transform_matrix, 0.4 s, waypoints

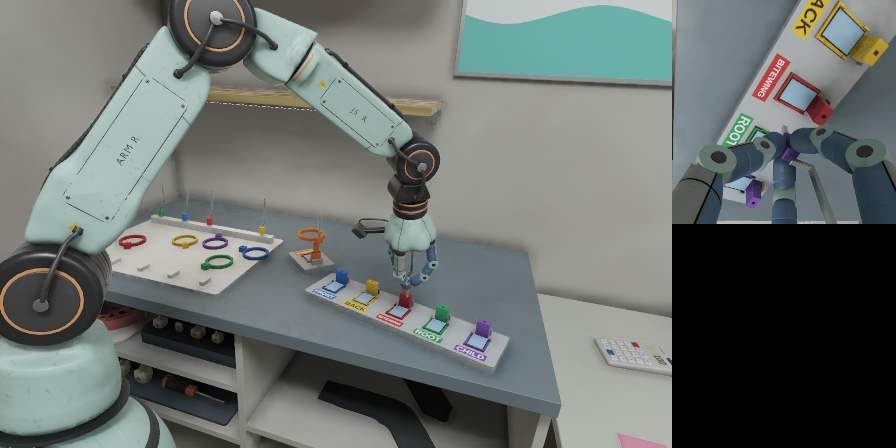R 360 -392 109, 19 -5 -98, 95 -23 19, 7, tips 0 -7 147, 13 7 145, -11 7 145. Base. Camera -365 -470 487, 89 28 -35, 31 -95 4
matrix: 0.236 0.954 0.186 0.360 0.972 -0.231 -0.046 -0.392 -0.001 0.192 -0.981 0.109; gripper: 0.007; thumb: 0.000 -0.007 0.147; index: 0.013 0.007 0.145; middle: -0.011 0.007 0.145
base: 0.000 0.000 0.000

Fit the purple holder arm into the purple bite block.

matrix: 0.276 0.944 0.181 0.346 0.961 -0.270 -0.058 -0.488 -0.006 0.190 -0.982 0.113; gripper: 0.000; thumb: 0.000 0.000 0.144; index: 0.002 0.002 0.139; middle: 0.001 0.002 0.139
